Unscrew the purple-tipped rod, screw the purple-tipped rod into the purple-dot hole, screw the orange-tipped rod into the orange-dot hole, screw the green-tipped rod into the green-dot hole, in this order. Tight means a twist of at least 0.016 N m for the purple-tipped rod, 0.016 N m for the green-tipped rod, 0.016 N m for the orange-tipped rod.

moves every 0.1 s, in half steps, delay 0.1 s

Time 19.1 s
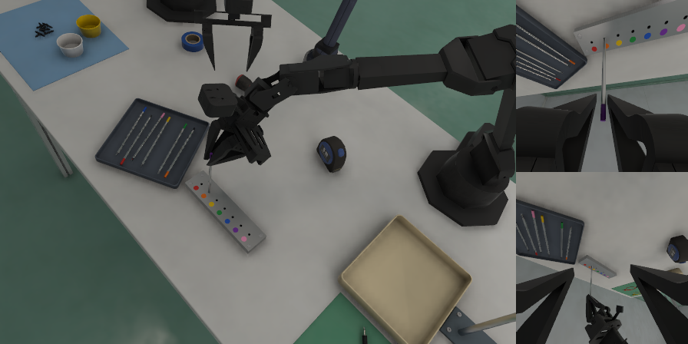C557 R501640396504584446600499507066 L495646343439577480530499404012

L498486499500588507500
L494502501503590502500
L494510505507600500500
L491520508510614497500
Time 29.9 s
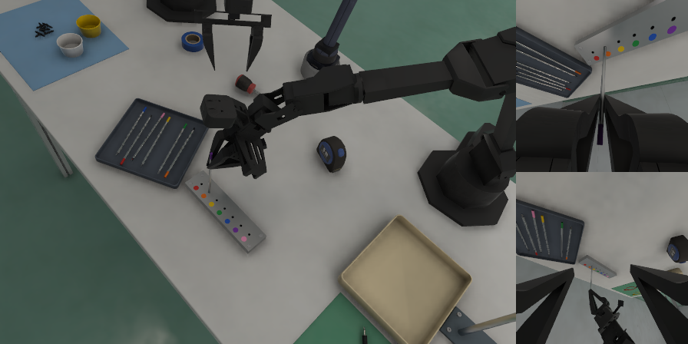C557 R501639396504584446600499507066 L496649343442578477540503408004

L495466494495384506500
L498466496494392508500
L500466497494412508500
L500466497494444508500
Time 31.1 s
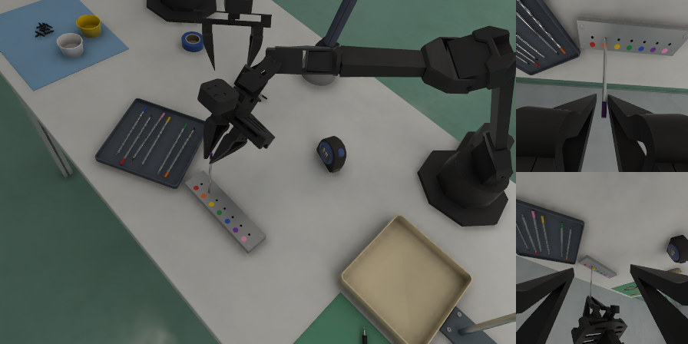C557 R501639396504584446600499507066 L496643343447576463558501418013

L500464500496602512500
L497468498497592510500
L494486495501586506500
L491506498503588502500
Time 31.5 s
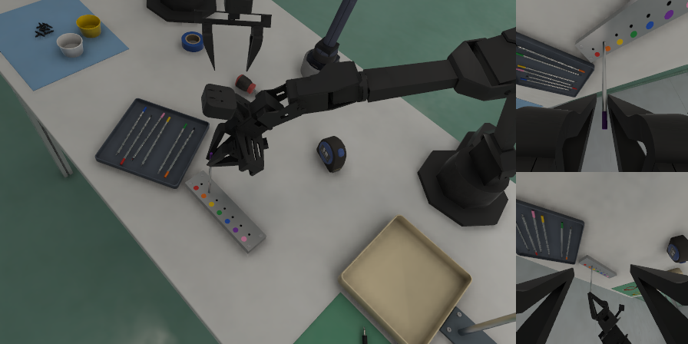C557 R501639396504584446600499507066 L496646343436577492510498401013

L490520503506602499500
L490528507508616496500
L494510508510624500500
L498486509509624504500
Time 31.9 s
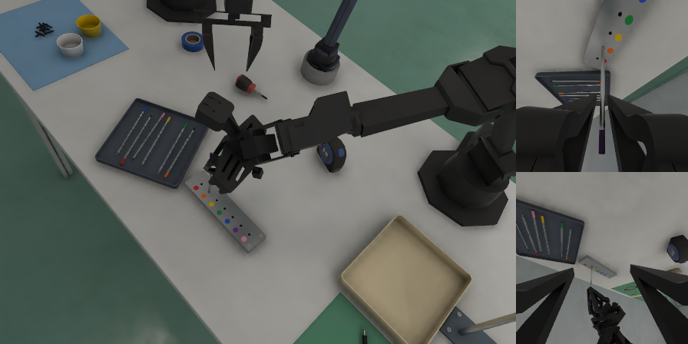C557 R501639396504584446600499507066 L495651344445579528454499411013

L505462506507602510500
L509446504503576512500
L506448502502544511500
hold
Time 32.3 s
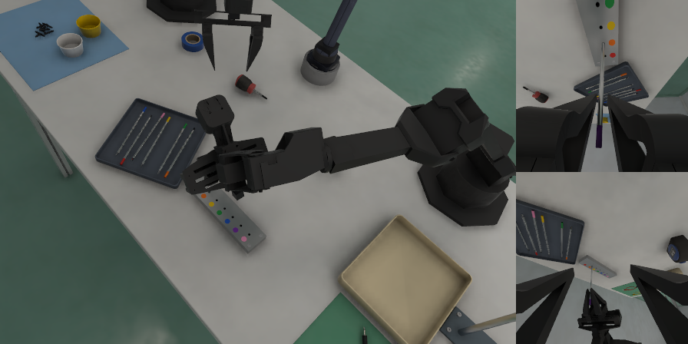C557 R501639396504584446600499507066 L496649345466576555415499448012

hold
L497478500499504504500
hold
hold
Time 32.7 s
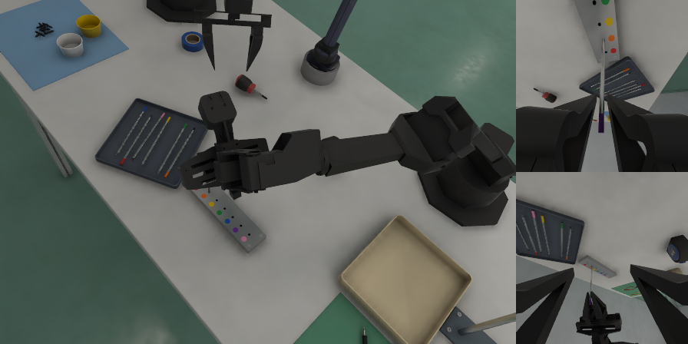C557 R501639396504584446600499507066 L496647345468576557412498453012

L498458503498486509487
L496440505497466510500
L498428503498432513500
L497416500496404515500
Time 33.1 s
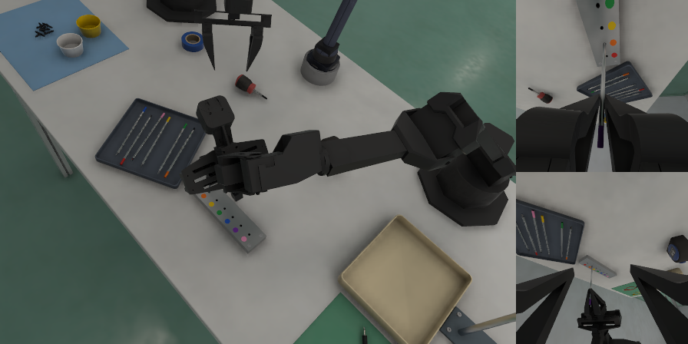C557 R501639396504584446600499507066 L496649345465577554417501445004

L498418499498384516500
L501420496500376517500
L502420497500382517500
L502424497500392517500
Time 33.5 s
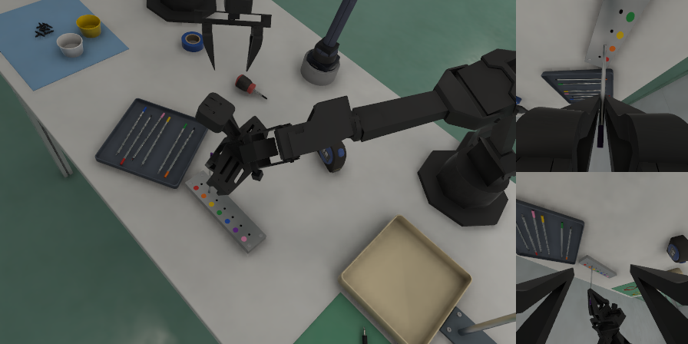C557 R501639396504584446600499507066 L495649344439577518474501404003

L500442500499406514500
L499460502498412509500
L499466502497412508500
L500466500496404505500
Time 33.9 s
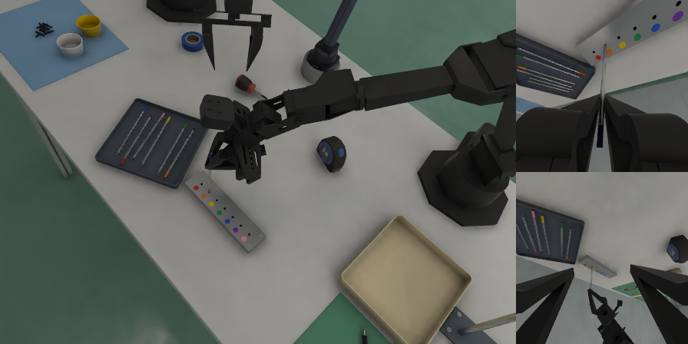C557 R501639396504584446600499507066 L495649343437577489521503402004

L498466499495392504500
L500464497495384504500
L501462498495394506500
L503462500495414506500
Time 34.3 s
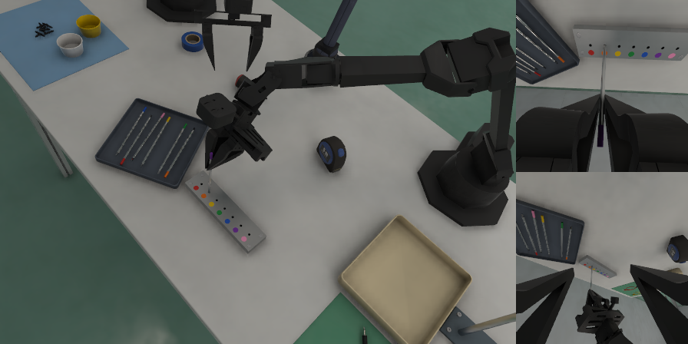C557 R501639396504584446600499507066 L496649342459578452578502437003

L502462501495444506500
hold
hold
hold
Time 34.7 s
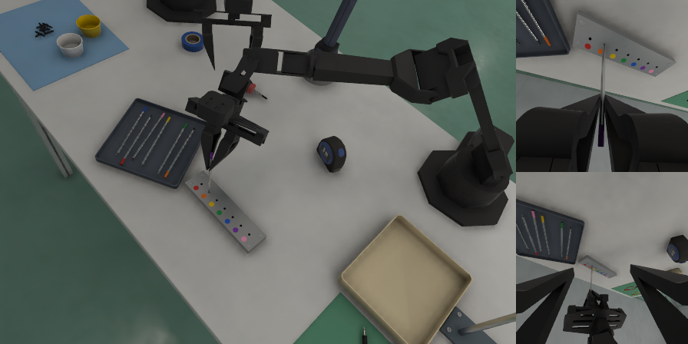C557 R501639396504584446600499507066 L496649341472577443590502457003

L498428503498518513510
L498400503498540519509
L496394505498578519500
L496402505498606519500
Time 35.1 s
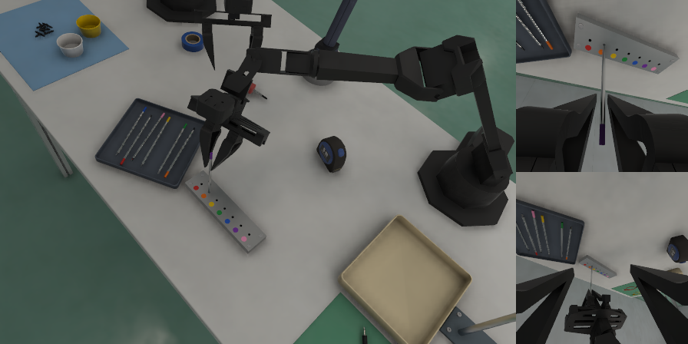C557 R501639396504584446600499507066 L496646342461576448582502442012

L500430503495618514500
L502454504494614511500
L502462501494602511500
L499468502497590510500
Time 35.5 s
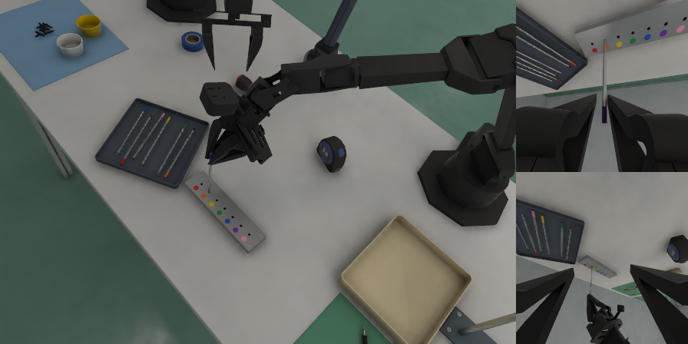C557 R501639396504584446600499507066 L496645343439577480529499404012

L496486499502586507500
L493504500504588501500
L492514501506602499500
L489522504508614496500
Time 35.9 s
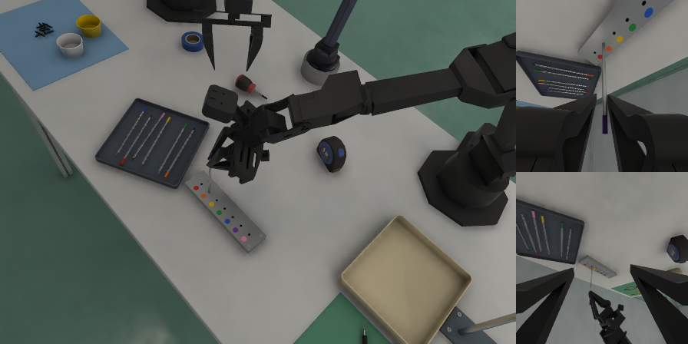C557 R501639396504584446600499507066 L496647344437577507485497401012

L492506507509624502500
L497484508509624504500
L502460504506604509500
L506446502502576511500
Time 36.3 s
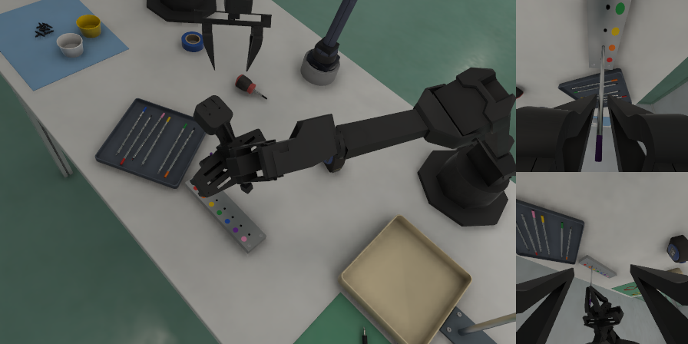C557 R501639396504584446600499507066 L495651345460577549422500437012

L504448501502544511500
L502458501501522508500
hold
hold
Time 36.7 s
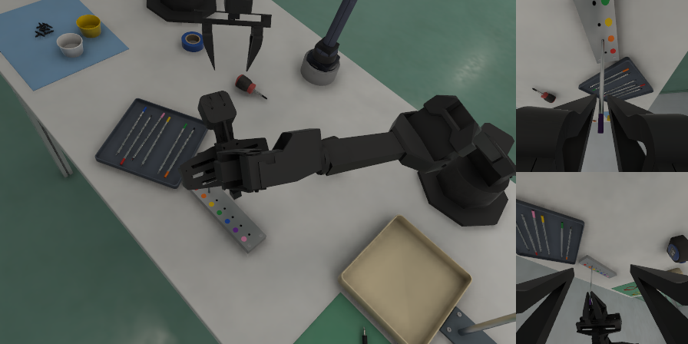C557 R501639396504584446600499507066 L496647345468576556412498453012

L498458499498486509487
L498442499497466510500
L497430498498432513500
L496424495498402513500
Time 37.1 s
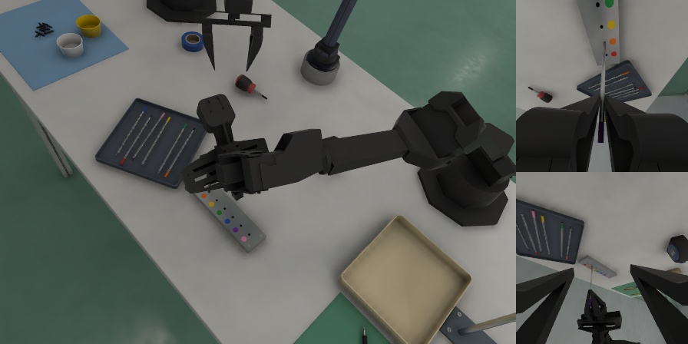C557 R501639396504584446600499507066 L496649345464576554417500445003

L498426493499382514500
L499428492498376516500
L502428491500382517500
L502432494500394517500
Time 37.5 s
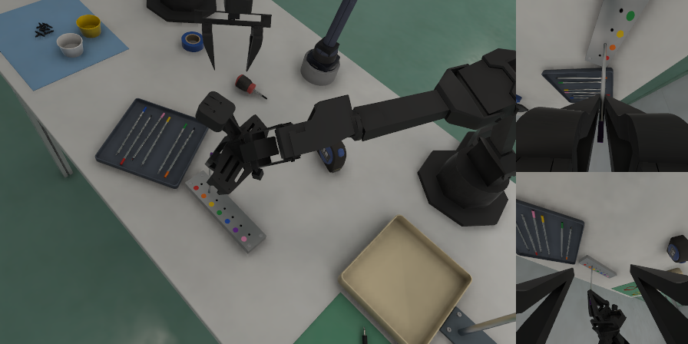C557 R501639396504584446600499507066 L495648344441577523466501406003

L500452497498404513500
L497470500497412508500
L497474500498410506500
L498474499496404505500
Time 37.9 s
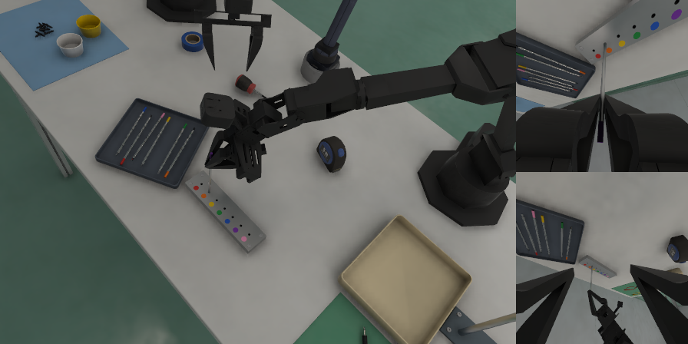C557 R501639396504584446600499507066 L495648343438577484527503404003

L500474497498392503500
L501472496495384504500
L502470497495394504500
L504470498494414505500
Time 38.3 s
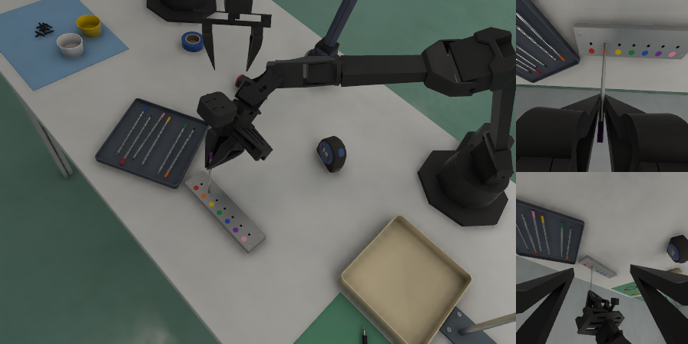C557 R501639396504584446600499507066 L496648342455577455573503432003

L503470502496444505500
hold
hold
L499470504
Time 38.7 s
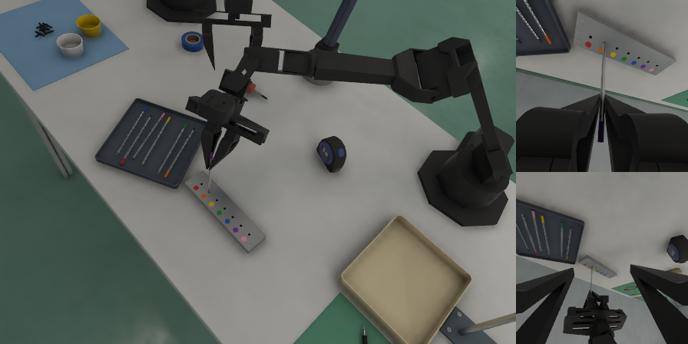C557 R501639396504584446600499507066 L496648341471577443590502457003

L499464504498502506510
L499434504499518512509
L500404503498540516500
L498394503498576519500
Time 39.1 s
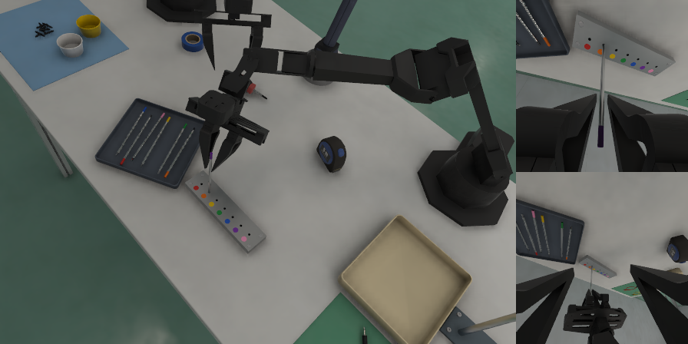C557 R501639396504584446600499507066 L497649342470577443589501454012

L496400505498604519500
L496432505496616515500
L499456504494614511500
L499466502494602511500
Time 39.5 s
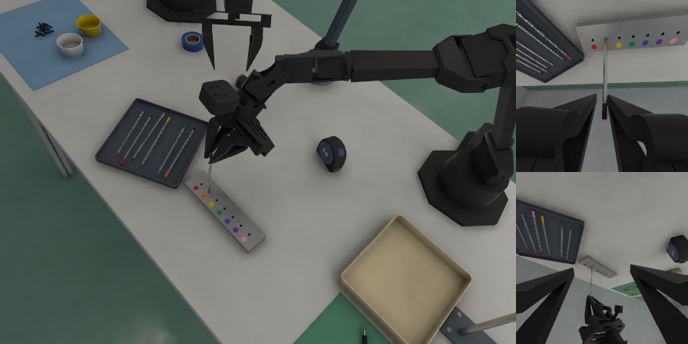C557 R501639396504584446600499507066 L496644343442576472544500410012

L498468499497592510500
L495486496501588506500
L494506495503590502500
L493516500506600499500
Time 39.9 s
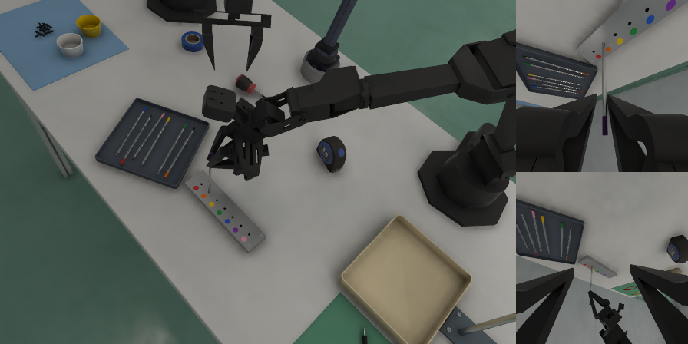C557 R501639396504584446600499507066 L496647344436577503491497400012

L492524504510614497500
L494506511510624500500
L499482512509624504500
L504458508506602509500
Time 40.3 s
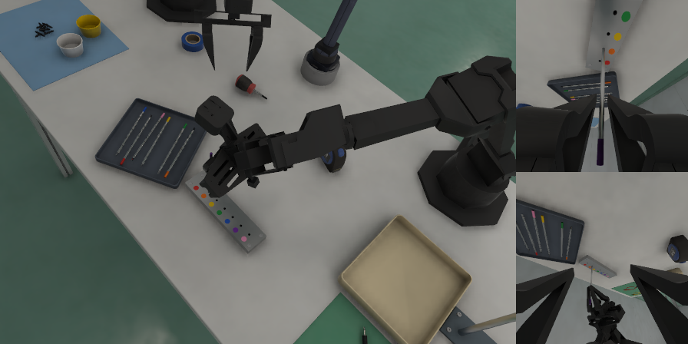C557 R501639396504584446600499507066 L495652345451578538439500421012

L508444503502576511500
L506446499500544510500
hold
L500472500500510507500
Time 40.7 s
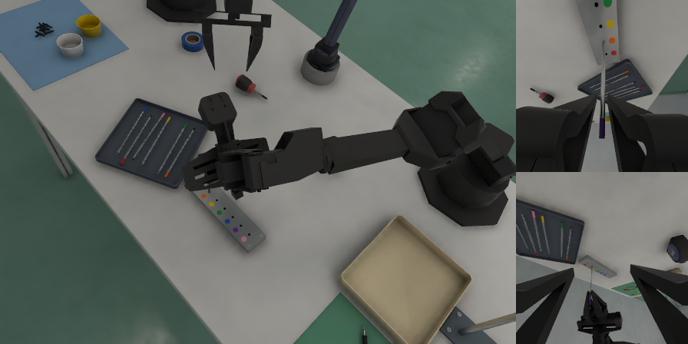C557 R501639396504584446600499507066 L497647345468576556412498452012

L498478499501504506500
hold
L498480499
hold
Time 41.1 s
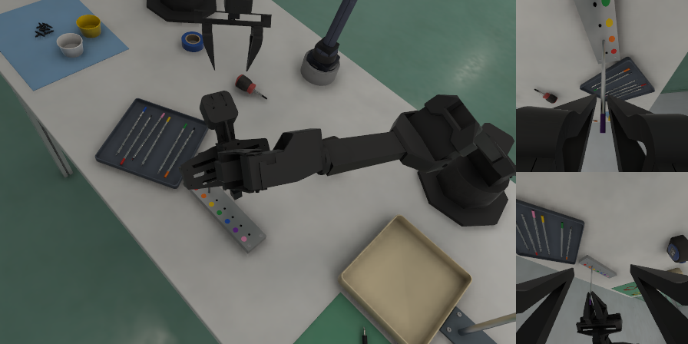C557 R501639396504584446600499507066 L497647345468576557412498453012

L497476500501498506487
L500458503498484509500
L501440506497464510500
L500432503497432510500
L499434502499404512500
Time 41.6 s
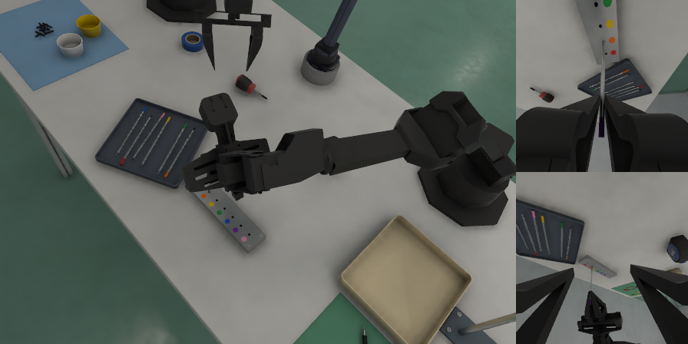C557 R501639396504584446600499507066 L496648345463576553417499444004

L498436499500386513500
L501438496500378513500
L502438497500384513500
L502442497500394513500
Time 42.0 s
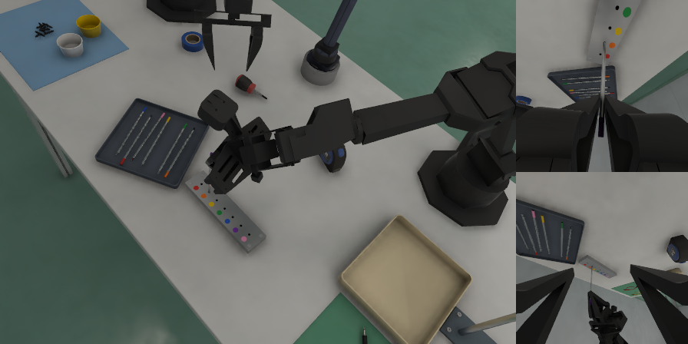C557 R501639396504584446600499507066 L496647344440577522466501406003

L500458500499406512500
L496476502498414506500
L496480502496412505500
L497480500498404503500
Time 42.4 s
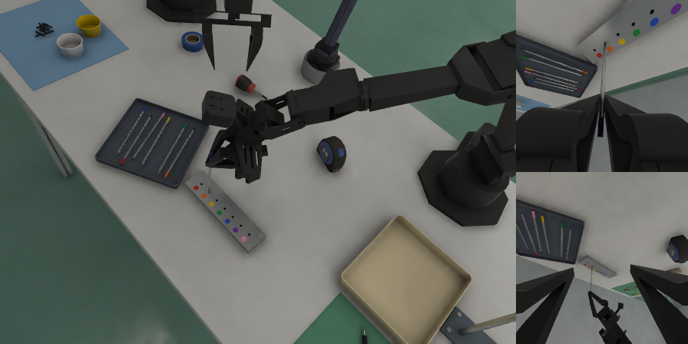C557 R501639396504584446600499507066 L495647343436576492516503401004

L498480499496392502500
L500478497496384502500
L501478498495394504500
L503476500496414505500
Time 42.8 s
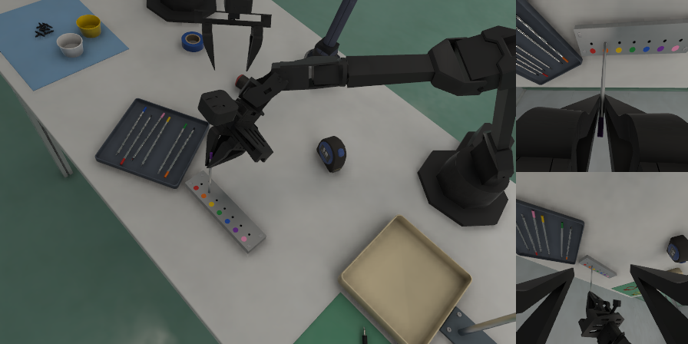C557 R501639396504584446600499507066 L496647342455577455573503432003

L503476502496444505500
hold
hold
hold
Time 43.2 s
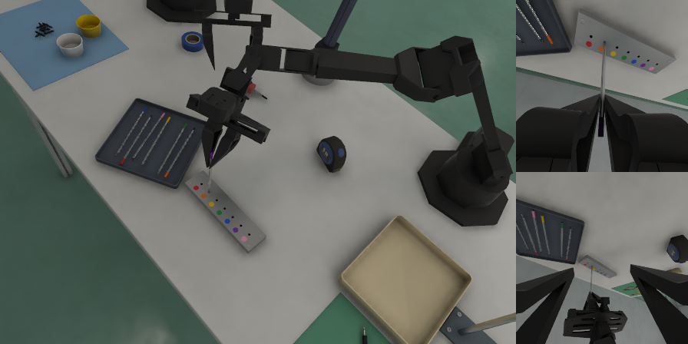C557 R501639396504584446600499507066 L497647341471576442590502457003

L502440501500518510510
L504408498499540514509
L500402500500578517500
L497402500498604519500
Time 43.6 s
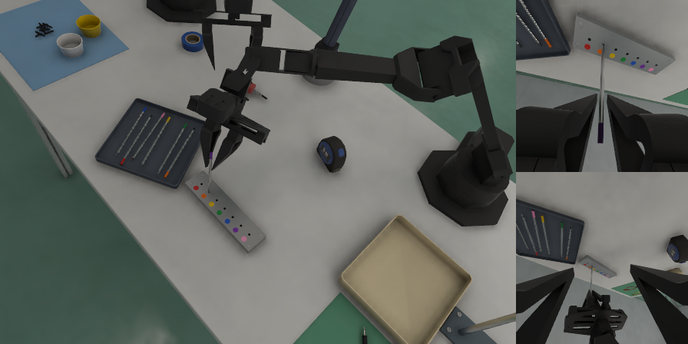C557 R501639396504584446600499507066 L497647342465577446585501447012

L496432502496616515500
L498456503493614512500
L499466502494602511500
L498470499497592510500
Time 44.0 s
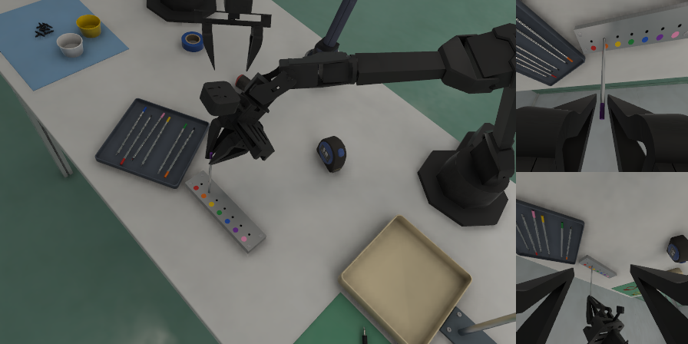C557 R501639396504584446600499507066 L496644343440576476536499407012

L497488498501586506500
L494506498503588502500
L492518501506600499500
L490524507508614496500
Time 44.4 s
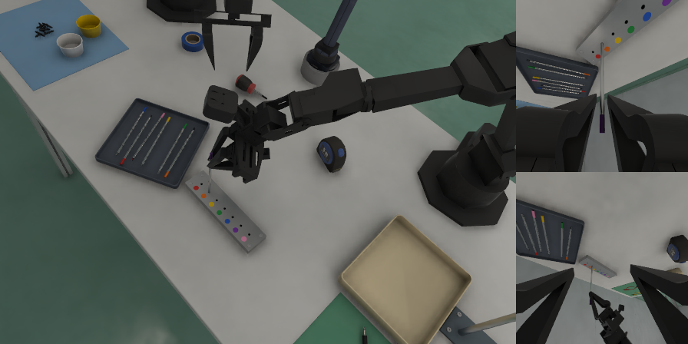C557 R501639396504584446600499507066 L496647343437577507485497401012

L493506510510624500500
L497484510509624504500
L501460506506604509500
L504444501502576511500
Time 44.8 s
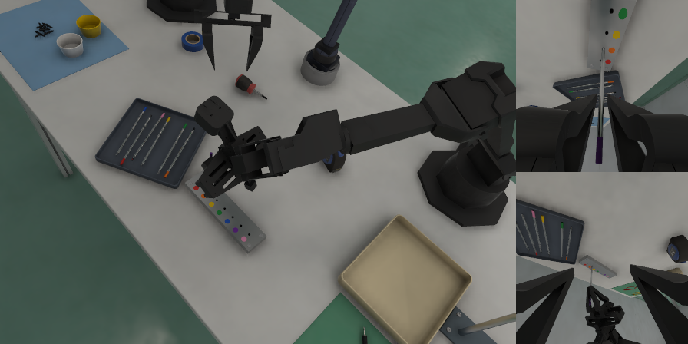C557 R501639396504584446600499507066 L495651345454578542433500426012

L503446500500546510500
hold
L500472500
hold
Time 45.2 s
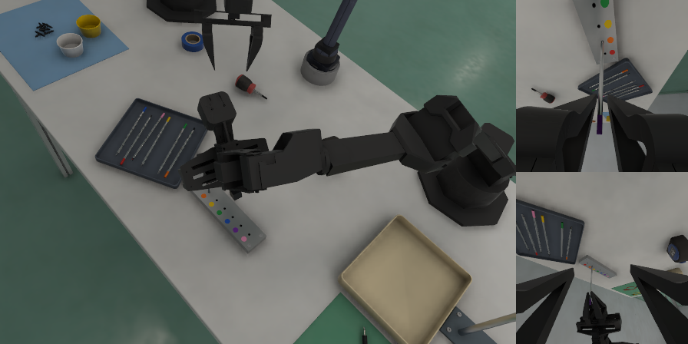C557 R501639396504584446600499507066 L496647345468576556412498452012

hold
L498458503498486509487
L500440507499466512500
L498426506499432514500
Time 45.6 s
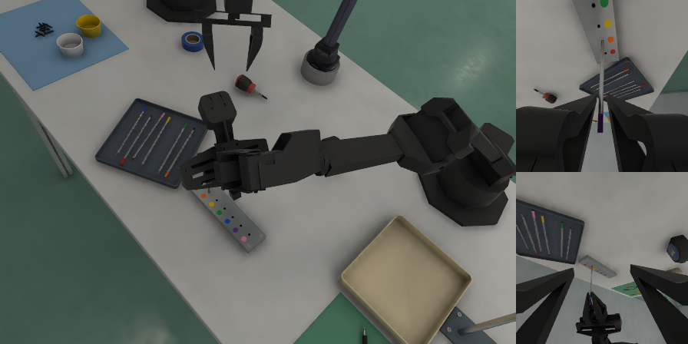C557 R501639396504584446600499507066 L496649345468577556413500451012

L498414503498404516500
L500426497499384514500
L502442494500376513500
L504444495500382513500
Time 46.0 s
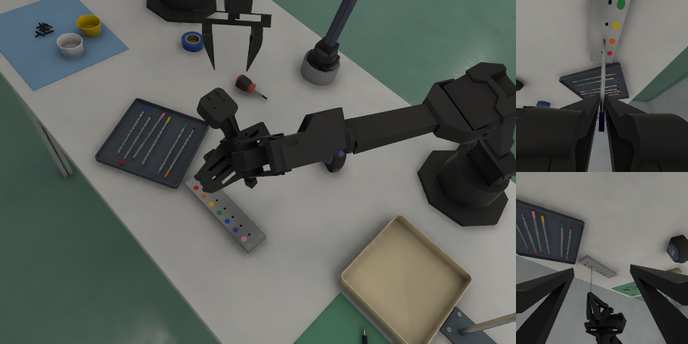C557 R501639396504584446600499507066 L495646344444576533449500414003

L505448496500394513500
L501466498500406510500
L497484500499412504500
L499490502499410502500
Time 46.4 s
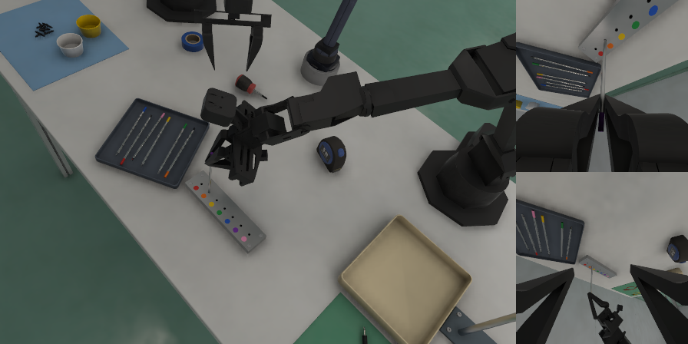C557 R501639396504584446600499507066 L495646343434576500502502400003

L499490502497404500500
L500490500497392500500
L501488498497384500500
L504488501496394502500
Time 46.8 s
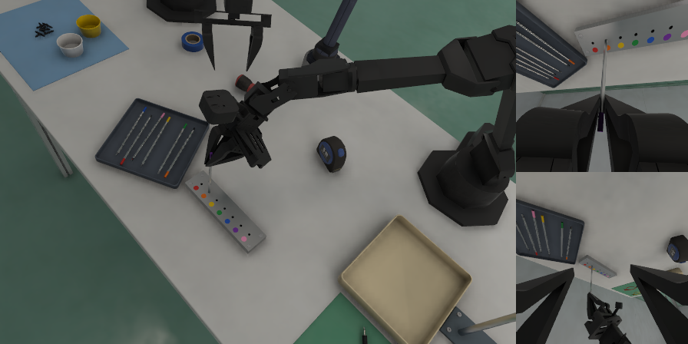C557 R501639396504584446600499507066 L495646342447576463561504421003

L508488503496414502500
L505486506496446502500
L502488507
L501488508499488502500
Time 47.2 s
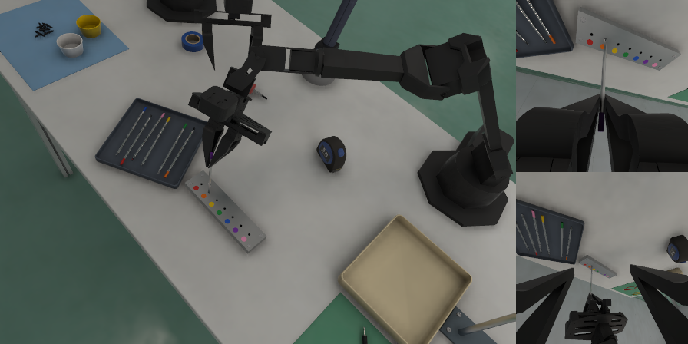C557 R501639396504584446600499507066 L496646341467576443588503453003

hold
hold
L501452506501518508510
L501422506502540511509
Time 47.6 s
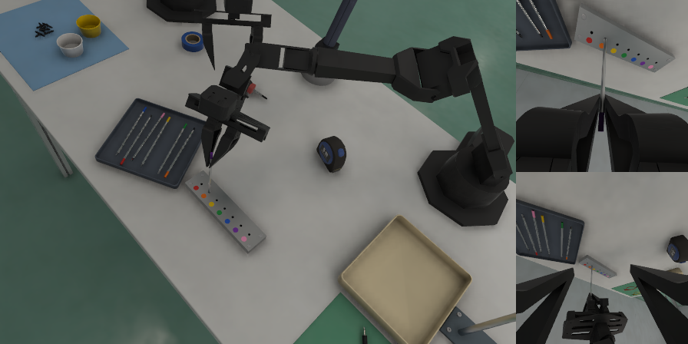C557 R501639396504584446600499507066 L496646341470575441591503458003

L500412507500578513500
L498406503498604516500
L499430502496616515500
L499456502495614514500
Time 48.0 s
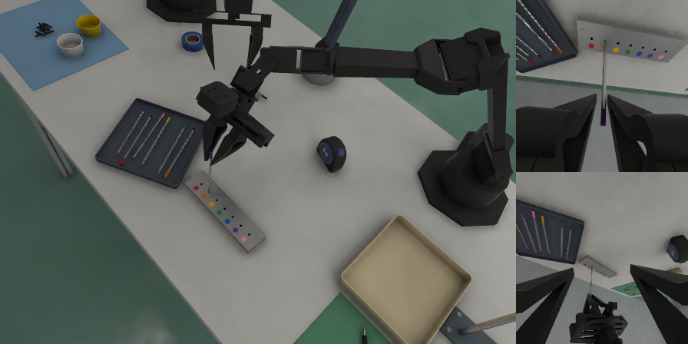C557 R501639396504584446600499507066 L496644343454576455571502430012

L500464500496602512500
L500470497497592510500
L496486495501586506500
L491504496503588502500
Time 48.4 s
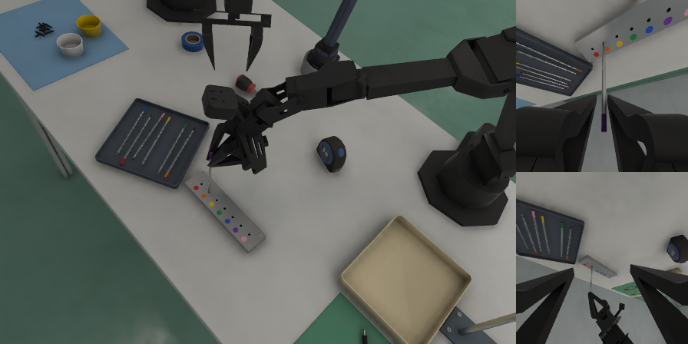C557 R501639396504584446600499507066 L496647343437577488517498401012

L490514500506600499500
L488522506508614496500
L493506510510624500500
L497484510509624504500
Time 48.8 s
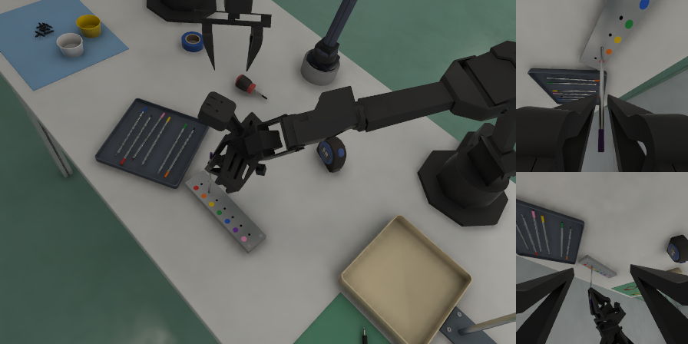C557 R501639396504584446600499507066 L496651344442579522462498407012

L505460506506604509500
L509444504503576512500
L509446502502546511500
hold
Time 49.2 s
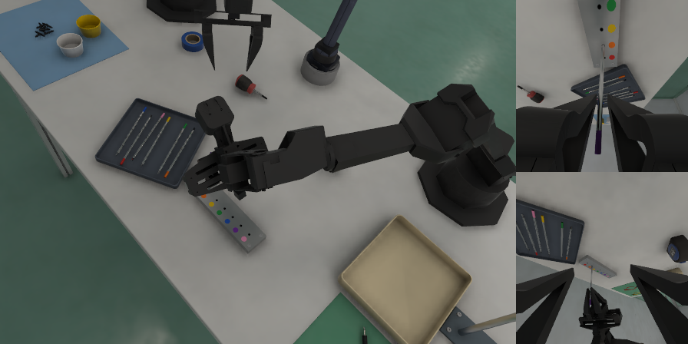C557 R501639396504584446600499507066 L496649345466576555415499447012

hold
hold
L496456502498486509487
L496438502497466510500
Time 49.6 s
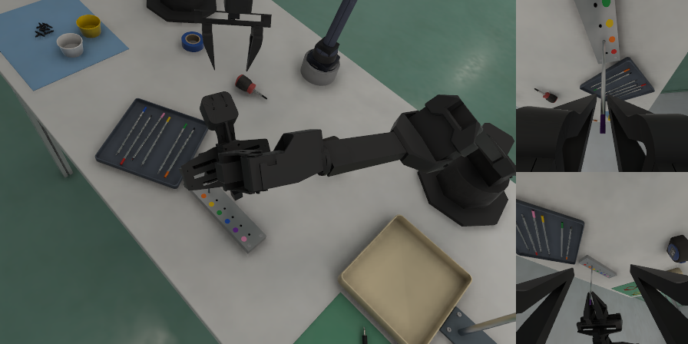C557 R501639396504584446600499507066 L497647345468576557412498453012

L493430502498432513500
L494418501496404515500
L496422499498384516500
L498424496500376517500
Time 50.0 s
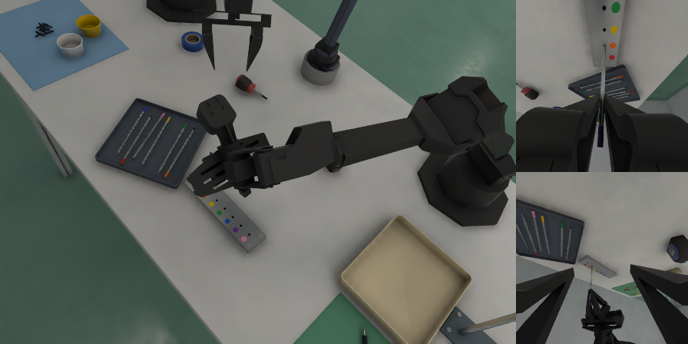C557 R501639396504584446600499507066 L496649344456577546429501430003

L500424497501382518500
L500428497500392517500
L496444499499404514500
L492462501498412509500
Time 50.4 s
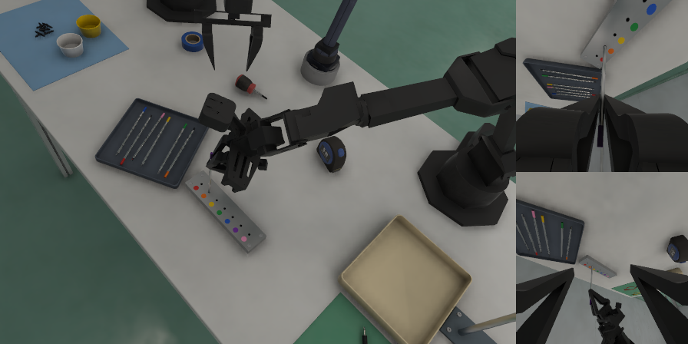C557 R501639396504584446600499507066 L496649343437577504496502400003

L492466501497410508500
L493468500497402508500
L494466495495390506500
L496466495495384506500
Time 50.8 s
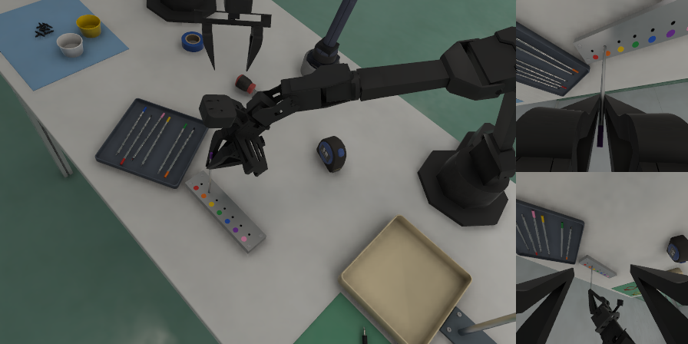C557 R501639396504584446600499507066 L496649342442578476541503409003

L499464494494394508500
L501464496496414509500
L500464497494444508500
hold
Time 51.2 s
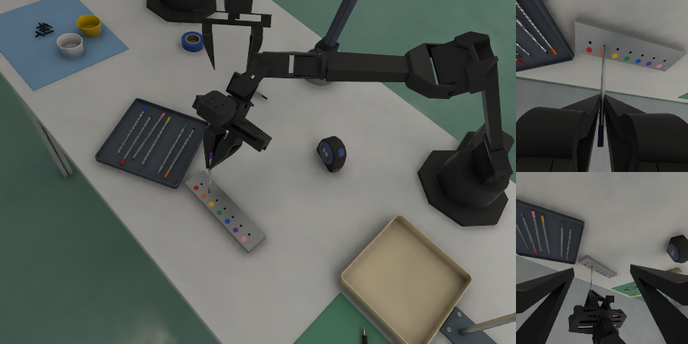C557 R501639396504584446600499507066 L496649342465577447585502447003

L497464500
hold
L497458500498504506510
L498426499499518512500
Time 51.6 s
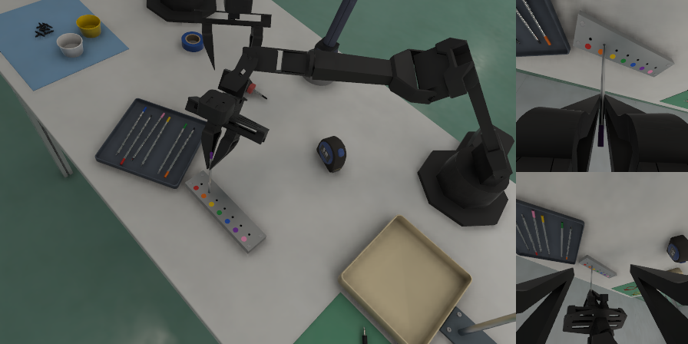C557 R501639396504584446600499507066 L497649342472577442591502458003

L500396497500540517500
L498388499500576520500
L497398500498604519500
L498432503496616515500
